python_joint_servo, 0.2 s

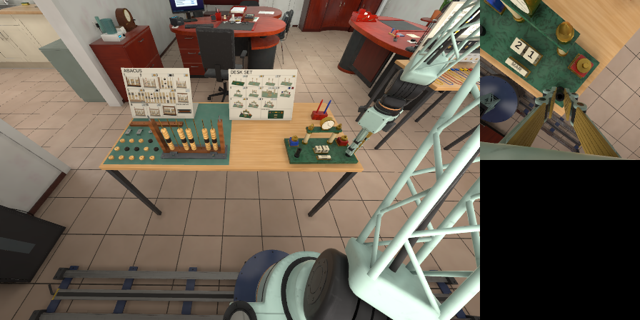R joints 32 36 114 0 30 -63, 615 -366 831, 0 0 -100, 51 -86 0, 20. Torso joints 24. Base. Camera 55 211 1447, 62 1 -79, 1 -100 0
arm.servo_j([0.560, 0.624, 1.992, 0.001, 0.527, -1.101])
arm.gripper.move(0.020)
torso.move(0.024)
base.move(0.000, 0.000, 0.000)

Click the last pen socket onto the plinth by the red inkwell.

arm.servo_j([0.559, 0.636, 1.995, 0.000, 0.512, -1.099])
arm.gripper.move(0.011)
